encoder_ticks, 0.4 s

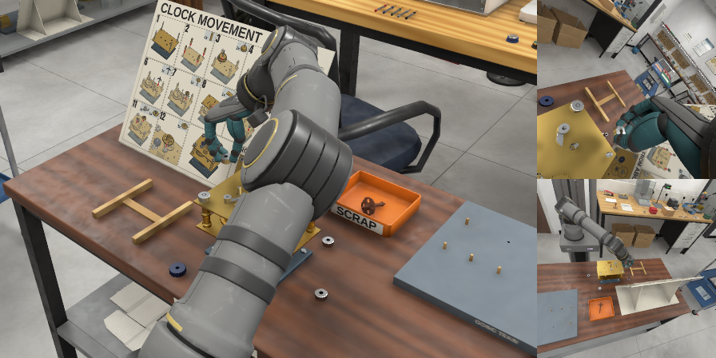R joints 4 49 52 66 -4 63 -69, 488 307 144, 2 -1 -100, -18 98 -1, 9, tips 13 29 105, 21 51 106, 5 50 105. Torso joints 531. Base. Camera -143 -296 702, 63 52 -57, 63 -78 -1
2098,2610,2641,2800,2008,2765,1264,9,13,29,105,21,51,106,5,50,105,531,0,0,2048

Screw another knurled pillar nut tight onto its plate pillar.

2007,2764,2640,2517,1958,3020,1068,0,15,44,100,19,41,103,4,43,102,531,0,0,2048
